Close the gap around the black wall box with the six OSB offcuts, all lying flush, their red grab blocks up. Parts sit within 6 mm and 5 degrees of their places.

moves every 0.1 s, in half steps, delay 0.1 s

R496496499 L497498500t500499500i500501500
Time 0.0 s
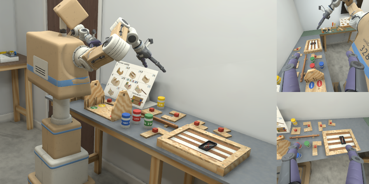C518 R529599663556573538561494421126t500426646i500574647e481562586 L452597738562529428424504436126t500575646i500426647e376607819

L498500503499498502500t500488500i500512500
L497502508499494504500t500488500i500512500
R497498500 L496508519498488509500t500490500i500511500
L499514532498480513500t500493500i500511500
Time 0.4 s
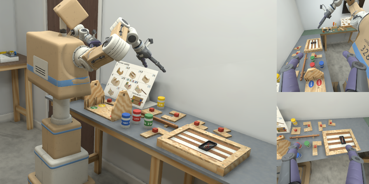C518 R529599663556573538561494421126t500426646i500574647e481561586 L452597739564530429425502433109t500563646i500437647e375607819

L500522540499474519500t500494500i500511500
L504526545498470523500t500495500i500511500
L503530547495470524500t500494500i500511500
L505532548495470524500t500493500i500511500
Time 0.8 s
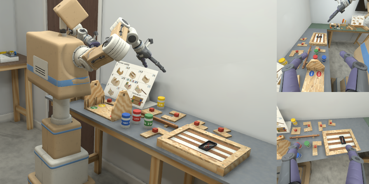C518 R529599663556573538561494421126t500426646i500574647e481562586 L454603748571539442440490420089t500556647i500450647e371604821

L505532548498470523500t500492500i500511500
L505532548498468523500t500492500i500512500
L505536548497468525500t500492500i500511500
L506536546497468525500t500492500i500505500
